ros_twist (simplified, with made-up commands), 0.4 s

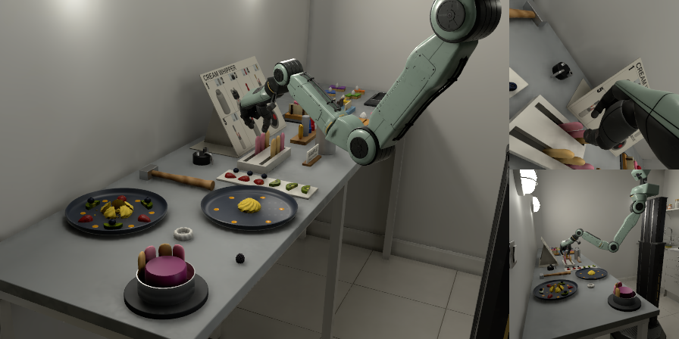R 673 -334 120, 1 -43 -90, 99 -14 7, 15, tips 19 32 149, 20 81 150, 8 52 89, -13 48 79. Base. Camera 35 1364 672, 33 -87 -36, -93 -37 3

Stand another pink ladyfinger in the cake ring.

twist: {linear: {x: 0.001, y: -0.004, z: -0.008}, angular: {x: 0.00, y: 0.00, z: 0.00}}
gripper: {position: 0.015}
thumb: {thumb_x: 0.000, thumb_y: 0.000, thumb_z: 0.000}
index: {index_x: 0.000, index_y: 0.000, index_z: 0.000}
middle: {middle_x: 0.000, middle_y: 0.000, middle_z: 0.000}
ring: {ring_x: 0.000, ring_y: 0.000, ring_z: 0.000}
cmd_vel: {linear: {x: 0.000, y: 0.000}, angular: {z: 0.000}}
